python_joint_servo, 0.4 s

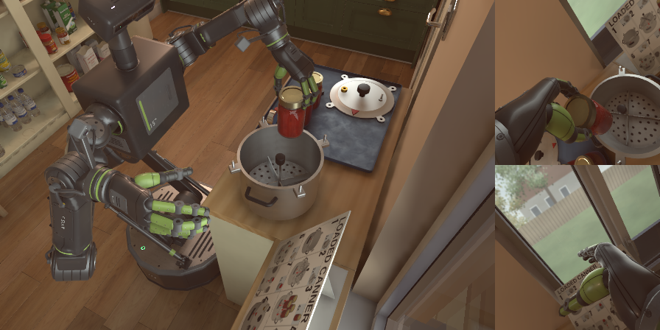R joints 50 55 12 120 59 -79 88, 477 -343 411, 69 68 -25, 72 -66 20, 96, tips 15 -12 123, 21 106 124, 4 106 125, -13 107 122, -28 104 102. L joints 121 29 -83 93 88 -89 56, 496 69 312, 0 0 -100, -99 17 0, 65, tips 15 -6 125, 24 -86 126, 6 -86 125, -10 -43 56, -22 -42 51. Torso joints 295. Base. Camera 738 -608 898, -32 56 -77, 89 45 -4
right.servo_j([0.865, 0.958, 0.216, 2.095, 1.033, -1.384, 1.532])
right.gripper.move(0.096)
right.move_thumb(0.015, -0.012, 0.123)
right.move_index(0.021, 0.106, 0.124)
right.move_middle(0.004, 0.106, 0.125)
right.move_ring(-0.013, 0.107, 0.122)
right.move_little(-0.028, 0.104, 0.102)
left.servo_j([2.110, 0.507, -1.451, 1.621, 1.532, -1.555, 0.971])
left.gripper.move(0.065)
left.move_thumb(0.015, -0.006, 0.125)
left.move_index(0.024, -0.086, 0.126)
left.move_middle(0.006, -0.086, 0.125)
left.move_ring(-0.010, -0.043, 0.056)
left.move_little(-0.022, -0.042, 0.051)
torso.move(0.295)
base.move(0.000, 0.000, 0.000)

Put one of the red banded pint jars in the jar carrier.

right.servo_j([0.866, 0.958, 0.217, 2.095, 1.035, -1.385, 1.532])
left.servo_j([2.094, 0.511, -1.459, 1.648, 1.515, -1.540, 0.994])
left.gripper.move(0.050)
left.move_thumb(0.018, -0.044, 0.118)
left.move_index(0.022, -0.066, 0.124)
left.move_middle(0.005, -0.067, 0.121)
left.move_ring(-0.011, -0.042, 0.056)
left.move_little(-0.022, -0.042, 0.050)
